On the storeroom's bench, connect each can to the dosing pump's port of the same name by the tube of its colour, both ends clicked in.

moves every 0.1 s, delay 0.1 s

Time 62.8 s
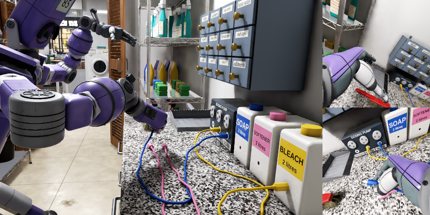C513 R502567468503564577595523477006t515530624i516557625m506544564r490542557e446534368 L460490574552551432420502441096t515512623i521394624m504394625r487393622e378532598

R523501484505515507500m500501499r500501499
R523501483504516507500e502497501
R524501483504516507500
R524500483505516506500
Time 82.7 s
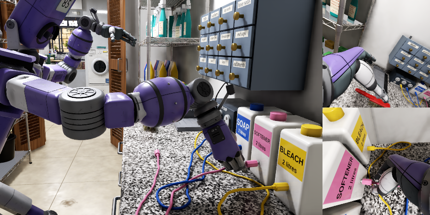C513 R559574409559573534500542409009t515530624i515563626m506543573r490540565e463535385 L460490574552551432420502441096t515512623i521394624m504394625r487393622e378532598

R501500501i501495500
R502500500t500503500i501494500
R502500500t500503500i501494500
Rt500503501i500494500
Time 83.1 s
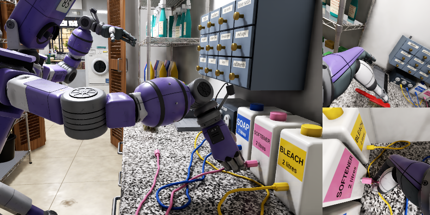C513 R559575410559574533498542409002t515534624i516557626m506544574r490540566e463535386 L460490574552551432420502441096t515512623i521394624m504394625r487393622e378532598

Rt500503500i500499499
Ri501494498
R501500501t501511496i502486495m500500498r500501499
Rt502517494i504479493m500500497r501500497
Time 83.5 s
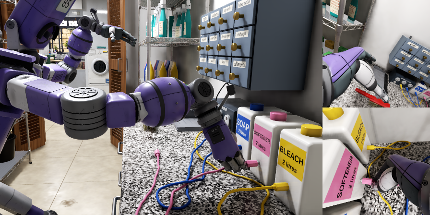C513 R559574410559574533498542409000t515536625i516555626m506544574r490540566e463535386 L460490574552551432420502441096t515512623i521394624m504394625r487393622e378532598

R503498501500503501500t502521492i504476490m500500497
R506497501500505502500t503522491i505476489m500500497r500500497
R508497502m500500497r500500497
R509498503m500500497r500500497
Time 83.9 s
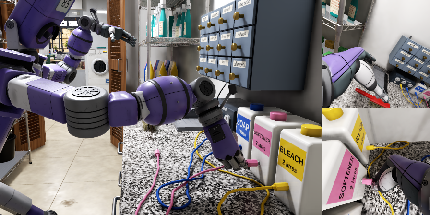C513 R559574410559575531494542409000t514536624i516553626m506544571r490540562e465535388 L460490574552551432420502441096t515512623i521394624m504394625r487393622e378532598

R511499503t504521492m500500497r500500497
R512499504
R512498505m500500497r500501498
R512498506
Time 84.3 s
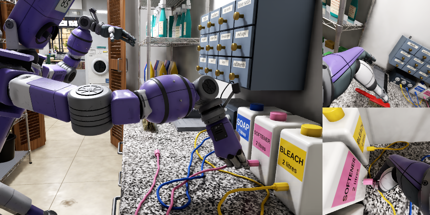C513 R561573409558576530492541409000t512540623i516556627m506544567r490540558e466535391 L459490574552551432419502441096t515512623i521394624m504394625r487393622e378532598

Ri505473488m500500497r500501498
hold
hold
R509500506t506517493i505472488m500501499r500502499
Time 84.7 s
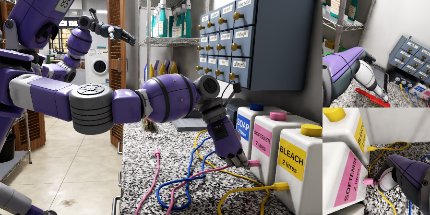C513 R561573409558576529492541409000t511541623i516557627m506544564r490541557e467535391 L459490574552551432419503441096t515512623i521394624m504394625r487393622e378532598

R506500506
R503501504
hold
R505499504
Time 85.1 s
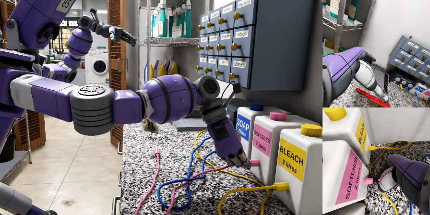C513 R561574410558576530492542409000t512540623i516556627m506545563r490543555e466535390 L460490574552551432420502441096t515512623i521394624m504394625r487393622e378532598

R508498505
R510497506
R510498505
R510498506
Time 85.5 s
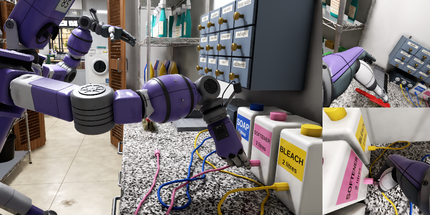C513 R561573410558576529492541409000t512541623i516556627m506545563r490543555e467535392 L459490574552551432419502441096t515512623i521394624m504394625r487393622e378532598

hold
hold
R505499504
R501499503
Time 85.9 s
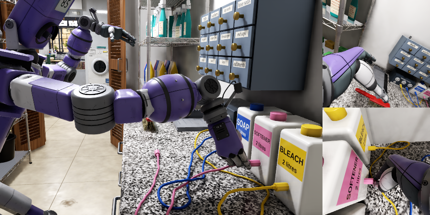C513 R561573410558576529492541409000t512541623i516557627m506545563r490543555e467535391 L459490574552551432419502441096t515512623i521394624m504394625r487393622e378532598

R500500500501497498500
R498500499501495497500
R498499499
hold
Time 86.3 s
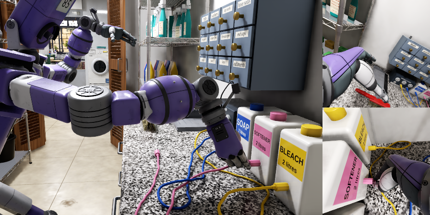C513 R561574410559574532496542409000t513540623i516556627m506545563r490543555e465535388 L460490574552551432420502441096t515512623i521394624m504394625r487393622e378532598

hold
R500499500i504474489
R501499500t503509496i502485494m500500502r500499502
R501498500t502491500i500506499m500500506r500497506
R500497500t502479501i499521499m500497509r500499507
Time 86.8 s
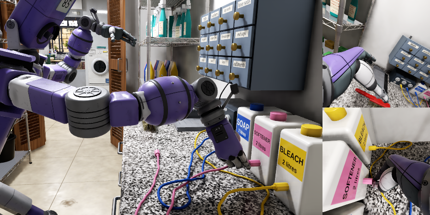C513 R561574410559574533497542409000t513538623i516555626m506545564r490543557e465535388 L460490574552551432420502441096t515512623i521394624m504394625r487393622e378532598

R496495497499498499500t502477501i499523499m500499504r500498508
R490494494499496499500t500484501i499518499m500500502r500499505
R482490492499493498500t499494500i499506499m500501504
R476487492498489498500t500499500
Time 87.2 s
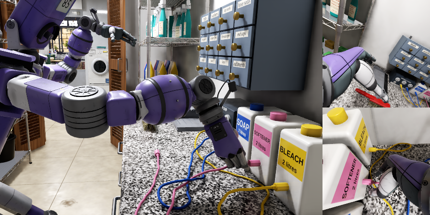C513 R558571408559573535502542409030t515516624i515578625m506543571r490540566e461534382 L460490574552551432419502441096t515512623i521394624m504394625r487393622e378532598

R473487497497485497500t500501500i500499500
R475491504498483496500
R478496510498482496500
R479498513497482496500
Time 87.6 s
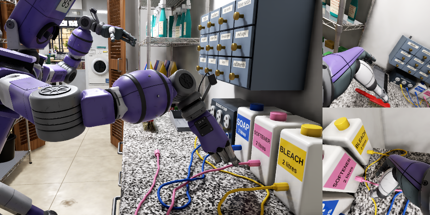C513 R548567408555572543521538410030t515516624i515578625m506544574r490540566e452532372 L460490574552551432419502441096t515512623i521394624m504394625r487393622e378532598

R480499514497482496500
R480499514497481495500
R481499514498481495500
R481499515498482496500
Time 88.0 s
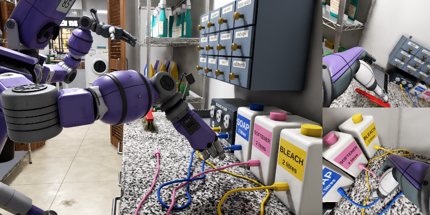C513 R538566415545571555551530419030t515516624i515578625m506544575r490540566e442530364 L460490574552551432419502441096t515512623i521394624m504394625r487393622e378532598

R481499515497482496500
R481499514497482496500
R481498514497482496500
R481499515497482496500
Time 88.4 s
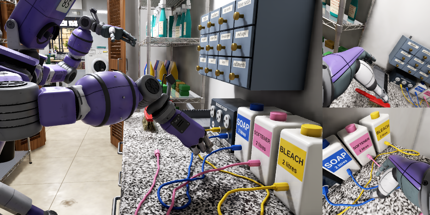C513 R530565421535571561570524433030t515516624i515578625m506544575r490540566e437528361 L460490574552551432419502441096t515512623i521394624m504394625r487393622e378532598

R481500515498482496500
R481500516498482495500
R481500516497483495500
R480501516497482496500
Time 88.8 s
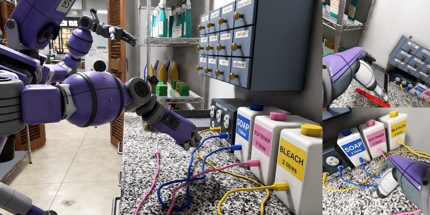C513 R521565428523571566587516453030t515516624i515578625m506544575r490540566e432526358 L460490574552551432419502441096t515512623i521394624m504394625r487393622e378532598

R480503516497482496500
R480504516497482496500
R478505518498482496500
R478507518498482496500
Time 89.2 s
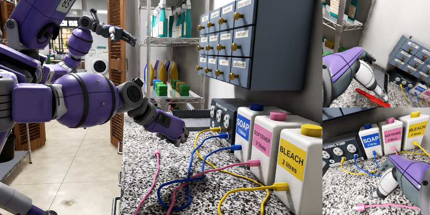C513 R512566435510574567597508477030t515516624i515578625m506544575r490540566e428525357 L460490574552551432419502441096t515512623i521394624m504394625r487393622e378532598

R480507517498484496500
R483507514498486496500
R488505510498491497500
R493503506499495499500
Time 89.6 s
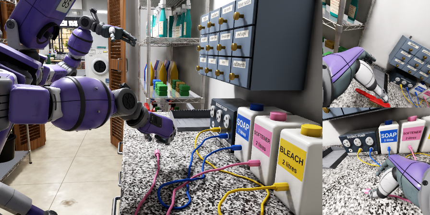C513 R503569443498576565600501501030t515516624i515578625m506544575r490540566e427524356 L460490574552551432420502441096t515512623i521394624m504394625r487393622e378532598

R497502503500497500500
R499501501
hold
hold
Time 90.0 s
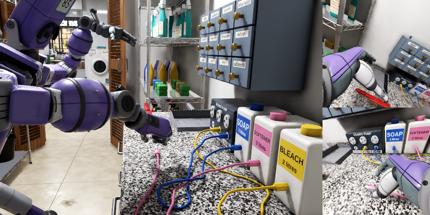C513 R501570444496576565600500507030t515516624i515578625m506544575r490540566e428525356 L460490574552551432420502441096t515512623i521394624m504394625r487393622e378532598

R500504501t500505500i500496500
R501509502
R502515504i500496500
R502520505500499500500t500504500i500496500
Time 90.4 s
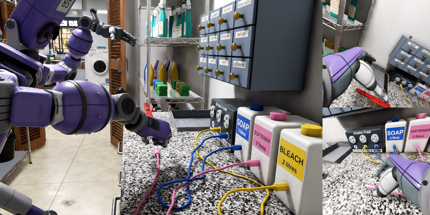C513 R501573445496576565600500507024t515520624i515574625m506544574r490540566e428525357 L460490574552551432420502441096t515512623i521394624m504394625r487393622e378532598

R502522506t500504500
R502519506t500504500i500496500
R501514505t500504500
R501510503t500504500i500496500
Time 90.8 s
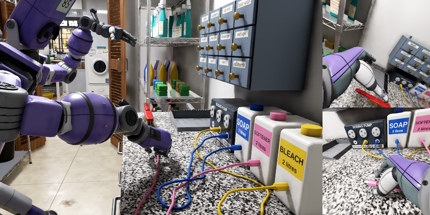C513 R502581447495576565600500508018t515525624i515570625m506544574r490540566e432528358 L460490574552551432420502441096t515512623i521394624m504394625r487393622e378532598

Rt500504500
R500501501t500504500i500497500
Rt500504500i500497500
R500500500t500504500i500497500
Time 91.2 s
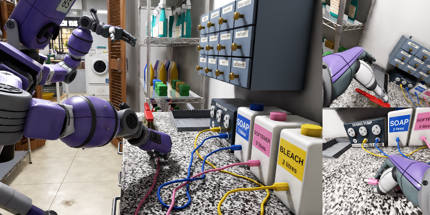C513 R502583448495576564600500508011t515530624i515567625m506544574r490540566e433530359 L460490574552551432420502441096t515512623i521394624m504394625r487393622e378532598

Rt500504500i500496500
Rt500504500
Rt500504500i500496500
Rt500503499i500497499
Rt501513495i502487496m500500498r500500498
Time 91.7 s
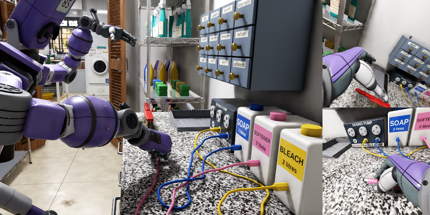C513 R502583448495576564600500507005t516534625i515564625m506544574r490540566e433530359 L460490574552551432420502441096t515512623i521394624m504394625r487393622e378532598

Rt502523490i504478491m500500497r500500497
Rt502527488i504474489m500500497r500500497
Ri504474489m500500497r500500497
R500498500m500500497r500500497
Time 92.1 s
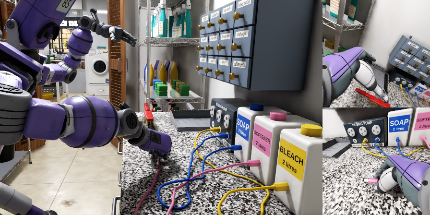C513 R502583448495576564600500507002t515536623i519562625m506544572r490540563e433530359 L460490574552551432420502441096t515512623i521394624m504394625r487393622e378532598

R500494501500502501500t506522491i499476489m500500497r500500497
R501486502501503501500t507515495i502484494m500500497r500500497
R503475503502505502500t506510497i497489496m500500497r500501497
R505469506503508504500t508510497i492490496m500500497
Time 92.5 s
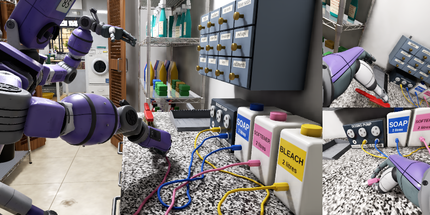C513 R502579449496576565600502504001t512536623i522561625m506544567r490540559e433529359 L460490574552551432420502441096t515512623i521394624m504394625r487393622e378532598

R507471511504511505500t507512496i498488496m500500497r500501498
R511477516505513506500t504516494i501486495m500500497r500501499e517503508
R513487519506514507500t501519493i502483494m500501498
R514494521506515507500t501520492i503482493r499502499
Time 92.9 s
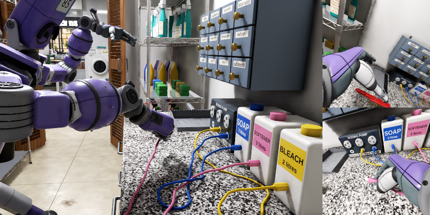C513 R507567454502571571599510487003t519535624i515562625m506544564r490542556e439530362 L460490574552551432420502441096t515512623i521394624m504394625r487393622e378532598

R514498522505515507500t501523491i504479492
R515499522505515507500
R515500522506516507500t501522491
R515500523506516507500
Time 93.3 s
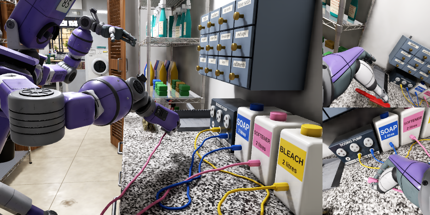C513 R512566462510566574593521469003t518536624i517562625m506545563r489543556e448534369 L460490574552551432420502441096t515512623i521394624m504394625r487393622e378532598

R515501523505515506500
R514501523505515506500
R514500523506515507500
R515500523506515507500
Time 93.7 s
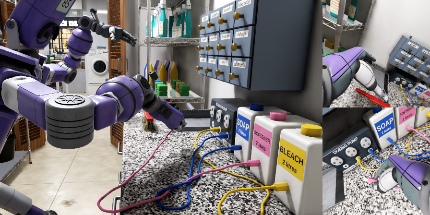C513 R519566473521561576581533451003t517536624i517562625m506545563r489543556e458539380 L460490574552551432420502441096t515512623i521394624m504394625r487393622e378532598

R515501522506515507500e520502533
R514500523506516507500e518502533
R514500523505516507500
R515501523505515507500
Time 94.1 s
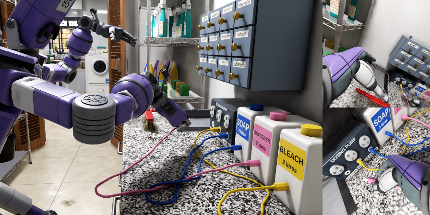C513 R526566482532557576563547438003t517536624i517562625m506545563r489543556e467541394 L460490574552551432420502441096t515512623i521394624m504394625r487393622e378532598

R515500524506515507500
R514499524506515507500
R514500523505515507500
R515501522505515506500
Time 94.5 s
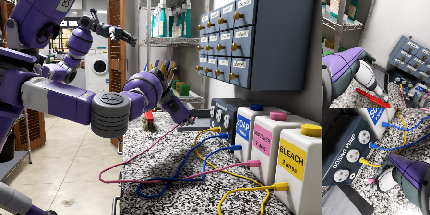C513 R533566493543555572542558430003t517536624i517562625m506545563r489543556e473542410 L460490574552551432420502441096t515512623i521394624m504394625r487393622e378532598

R516504520506515506500t503522491i503477490
R517508518506515507500
R516512513504513506500
R514513509503510504500t507524490i495475488
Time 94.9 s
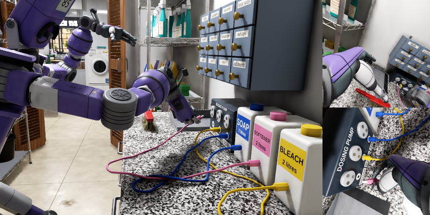C513 R541569502553554565517568429000t513537623i527560625m506545563r489543556e475542429 L460490574552551432420502441096t515512623i521394624m504394625r487393622e378532598

R510511504503507503500t510524490i493475488
R506507501502504501500t513524490
R503504500t513526488i503476489
R501502500500501500500
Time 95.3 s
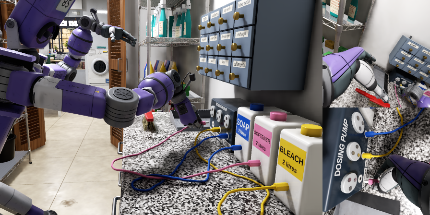C513 R545572503557554562508571430003t515536624i517561625m506545563r489543556e475542432 L460490574552551432420502441096t515512623i521394624m504394625r487393622e378532598

Rt503526488i504477490
Rt498525489
hold
Rt497524490i505476490
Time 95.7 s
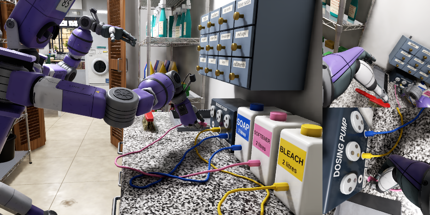C513 R546573503558554561508571430002t524537624i515561625m506545563r489543556e475543433 L460490574552551432420502441096t515512623i521394624m504394625r487393622e378532598

hold
R500500500500499500500t497524490
R500500500500495497500
R501501499501492494500
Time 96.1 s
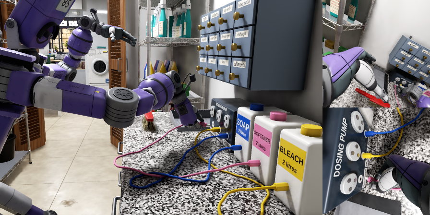C513 R546573503557554561508571430002t521536624i515562625m506545563r489543556e475543433 L460490574552551432420502441096t515512623i521394624m504394625r487393622e378532598

R502502499501490493500
R502501499501490493500
R502501499501490493500t499525489i505475489
R502501499500491493500
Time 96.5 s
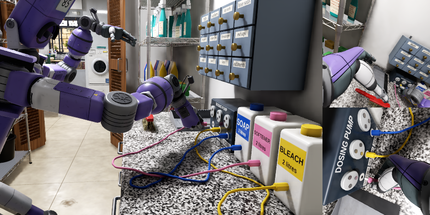C513 R546573503553548570525570433003t519536624i515562625m506545563r489543556e475545426 L460490574552551432419502441096t515512623i521394624m504394625r487393622e378532598

R502501499500493494500
R502501500501495496500
R504501500
R506500501500499500500
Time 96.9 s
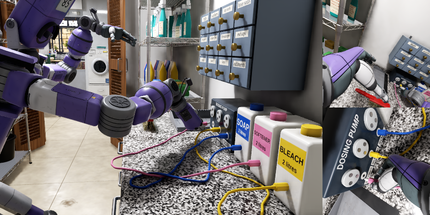C513 R547573503549543575538568437003t517536624i515562625m506545563r489543556e474546422 L460490574552551432420502441096t515512623i521394624m504394625r487393622e378532598

R506500502
R506500501
R506499501
R507499501
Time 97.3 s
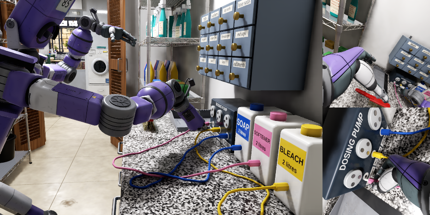C513 R549574504548543576538568437003t517536624i515562625m506545563r489543556e474546423 L460490574552551432420502441096t515512623i521394624m504394625r487393622e378532598

R507499502
R506499501
R504499501t509524490
hold
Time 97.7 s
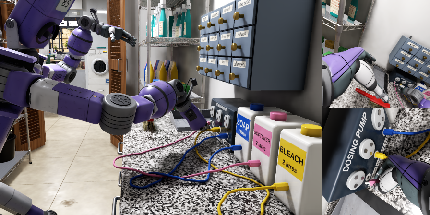C513 R551573504548543576538568437002t509537623i515562625m506545563r489543556e474545425 L460490574552551432420502441096t515512623i521394624m504394625r487393622e378532598

Rt512524490
hold
hold
hold
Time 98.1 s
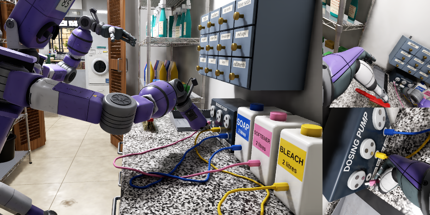C513 R552573505548543576538568437002t509537623i515562625m506545563r489543556e474545425 L460490574552551432420502441096t515512623i521394624m504394625r487393622e378532598

Rt513525490
hold
R502500499
R499500499t514525489
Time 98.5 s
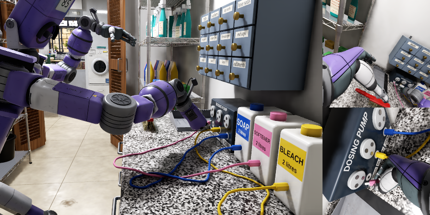C513 R552573505548543576539568437002t510536623i515562625m506545563r489543556e474545425 L460490574552551432420502441096t515512623i521394624m504394625r487393622e378532598

R496500498
R494500498
R494500499
hold
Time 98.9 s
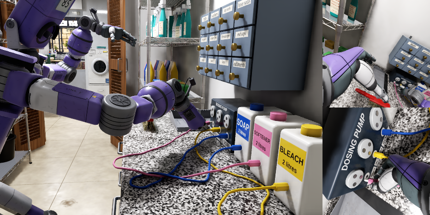C513 R549573504548543576538568437002t520536624i515562625m506545563r489543556e474546423 L460490574552551432419502441096t515512623i521394624m504394625r487393622e378532598

R499501499t501525490
hold
R500500500t497515495i503483494m500500499
Rt496508497i502489497
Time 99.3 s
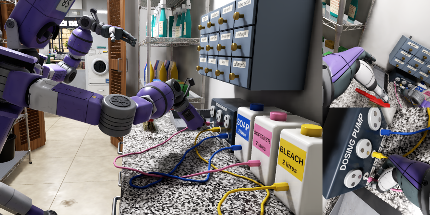C513 R549573504549543576538568437002t521536624i515562625m506545563r489543556e474546423 L460490574552551432419502441096t515512623i521394624m504394625r487393622e378532598

Rt496509497
hold
Rt500510497
hold
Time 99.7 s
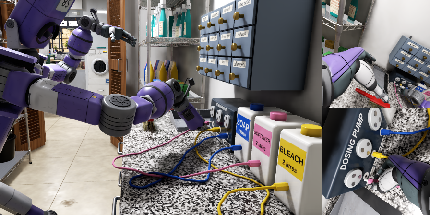C513 R549573504549543576538568437004t517535624i516562625m506545562r489543556e474546423 L460490574552551432420502441096t515512623i521394624m504394625r487393622e378532598

hold
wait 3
R499500500500501501500
R499500500500503502500
R498499500499505504500
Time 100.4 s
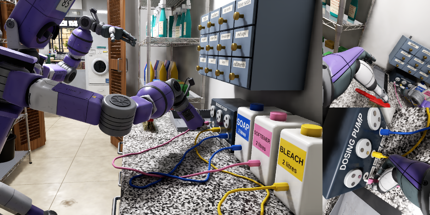C513 R549573504549544575537568437004t517535624i516562625m506545562r489543556e474546423 L460490574552551432420502441096t515512623i521394624m504394625r487393622e378532598

R497499500499506506500
R496498500499508508500
R496499499499510509500
R497499499499509508500
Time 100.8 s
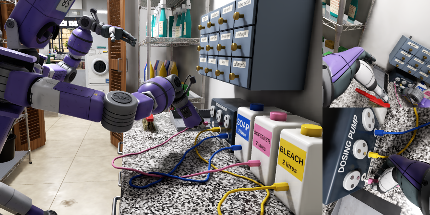C513 R547573503553551568521570432004t517535624i516562625m506545562r489543556e475544428 L460490574552551432420502441096t515512623i521394624m504394625r487393622e378532598

R497498500499508507500
R498499500499505505500
R499499500500503503500
hold
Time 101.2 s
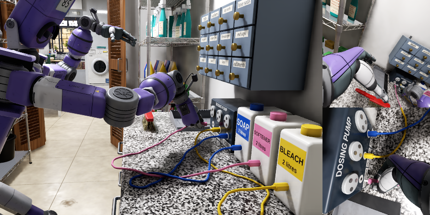C513 R546573503554555563509571430004t517535624i516562625m506545562r489543556e475542432 L460490574552551432420502441096t515512623i521394624m504394625r487393622e378532598

R500500500
hold
Rt500511497
hold
hold
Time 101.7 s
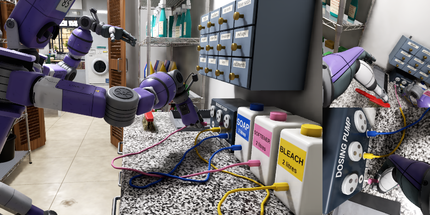C513 R546573503554555563509571430004t517535624i516562625m506545562r489543556e475542432 L460490574552551432420502441096t515512623i521394624m504394625r487393622e378532598

hold
hold
hold
R503499501499503502500
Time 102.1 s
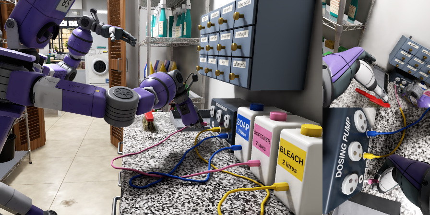C513 R546573503554555563509571430004t516535624i516562625m506545562r489543556e475542432 L460490574552551432420502441096t515512623i521394624m504394625r487393622e378532598

R505499501499505504500
R506499501499504503500
R506500501
R506500501
